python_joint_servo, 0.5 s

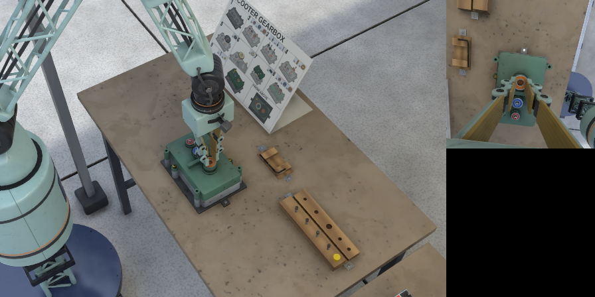R joints 27 31 129 0 20 -117, 540 -264 154, 0 0 -100, -100 0 0, 22. Torso joints 155. Camera 6 -1146 1547, 33 50 -80, 84 -55 0
arm.servo_j([0.478, 0.536, 2.255, 0.000, 0.350, -2.047])
arm.gripper.move(0.022)
torso.move(0.155)

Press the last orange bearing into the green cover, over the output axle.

arm.servo_j([0.478, 0.585, 2.262, 0.000, 0.294, -2.047])
